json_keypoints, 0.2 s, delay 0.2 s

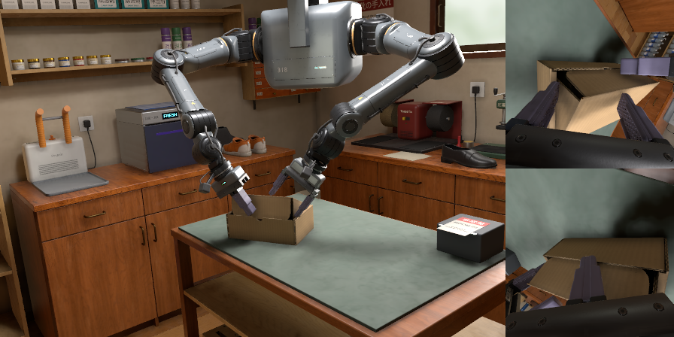R 479 -35 938, -16 50 -85, -9 -86 -49, 0. L 438 62 956, 10 -60 -80, -6 -80 59, 85. Base. Camera 1651 575 1359, -87 -44 -22, -44 90 -7
{"right": {"points": [499.0, -94.9, 1040.1, 480.4, -26.0, 943.1, 478.5, -43.3, 933.2]}, "left": {"points": [426.4, 133.1, 1052.3, 434.5, 19.4, 987.6, 441.2, 103.9, 925.4]}, "base": [0.0, 0.0, 0.000]}

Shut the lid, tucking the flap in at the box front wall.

{"right": {"points": [514.1, -102.7, 1042.7, 495.3, -33.8, 945.7, 493.5, -51.1, 935.9]}, "left": {"points": [432.4, 111.8, 1053.7, 437.8, 8.8, 972.7, 440.8, 102.1, 923.2]}, "base": [0.1, 0.0, -0.001]}
